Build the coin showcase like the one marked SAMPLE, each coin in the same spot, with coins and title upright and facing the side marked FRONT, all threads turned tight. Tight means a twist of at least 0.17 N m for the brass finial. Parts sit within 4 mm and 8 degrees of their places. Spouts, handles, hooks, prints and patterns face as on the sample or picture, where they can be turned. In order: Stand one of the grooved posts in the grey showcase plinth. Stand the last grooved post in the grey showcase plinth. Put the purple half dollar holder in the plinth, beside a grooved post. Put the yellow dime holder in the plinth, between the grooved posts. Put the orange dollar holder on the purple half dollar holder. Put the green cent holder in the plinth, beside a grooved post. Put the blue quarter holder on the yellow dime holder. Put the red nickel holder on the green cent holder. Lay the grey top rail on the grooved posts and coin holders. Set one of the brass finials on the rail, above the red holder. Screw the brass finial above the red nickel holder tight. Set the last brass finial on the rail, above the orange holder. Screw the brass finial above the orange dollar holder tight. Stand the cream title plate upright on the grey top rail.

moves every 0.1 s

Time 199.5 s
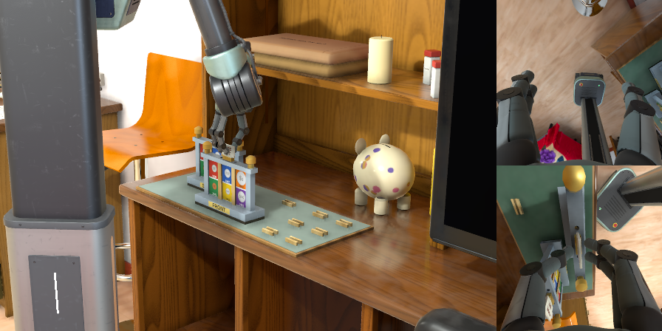C517 R487637752492599493423490437016t500483645i512515647m488516647e493584676 L375611822500600500600500493126t500575645i512426647m488426647e364567744

hold
R499494499
R499489499
R499481499
R500475498t500496500i500504500m500504500
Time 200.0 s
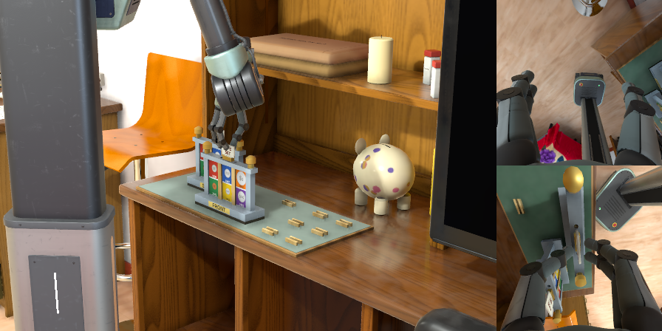C517 R487633752492599493423490437016t500483645i512516647m488516647e494584676 L375611822500600500600500493126t500575645i512426647m488426647e364567744

R502468496t500487500i500513500m500513500
R504462494500500501500t500483500i500517500m500517500
R506459493t500487500
R507458491500500501500
R506458490
